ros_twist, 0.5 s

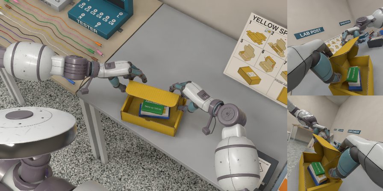R 697 -86 158, -1 60 -80, 29 76 58, 35, tips 21 20 154, 21 97 154, 8 54 93. L 655 83 159, 32 -47 -82, -67 50 -55, 35, tips 21 -19 153, 22 -96 155, 9 -54 93. Base. Camera -56 -478 1483, 44 32 -84, 59 -81 0

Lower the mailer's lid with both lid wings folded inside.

right_twist: {linear: {x: -0.038, y: -0.013, z: -0.049}, angular: {x: 0.19, y: -0.46, z: 0.10}}
right_gripper: {position: 0.035}
right_thumb: {thumb_x: 0.000, thumb_y: -0.002, thumb_z: -0.002}
right_index: {index_x: 0.000, index_y: 0.000, index_z: 0.000}
right_middle: {middle_x: 0.002, middle_y: 0.000, middle_z: -0.001}
left_twist: {linear: {x: -0.037, y: -0.005, z: -0.041}, angular: {x: 0.07, y: -0.43, z: -0.09}}
left_gripper: {position: 0.034}
left_thumb: {thumb_x: 0.000, thumb_y: 0.000, thumb_z: 0.000}
left_index: {index_x: 0.000, index_y: 0.000, index_z: 0.000}
left_middle: {middle_x: 0.000, middle_y: 0.000, middle_z: 0.000}
cmd_vel: {linear: {x: 0.000, y: 0.000}, angular: {z: 0.000}}
